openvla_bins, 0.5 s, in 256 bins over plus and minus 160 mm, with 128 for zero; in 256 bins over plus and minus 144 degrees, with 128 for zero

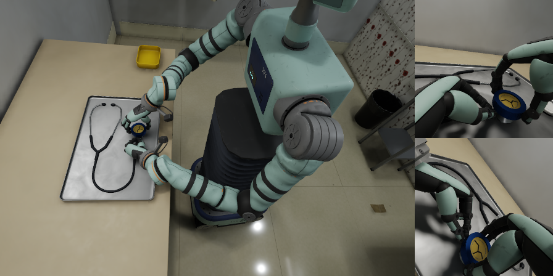R -246 -33 847, -14 53 84, -95 16 -26, 50, tips 13 8 105, 18 71 105, 3 70 106. L -248 7 843, -11 -42 90, 99 3 14, 0, tips 12 -35 105, 14 -47 106, 5 -38 52. Base. Camera 1561, 13 -53 -83

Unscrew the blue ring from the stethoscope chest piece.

129 127 129 134 104 89 96 131 161 117 127 106 122 129 117 125 128 128 128 128 128 128 0 128 128 128 128 128 128 128 128 128 128 128 128
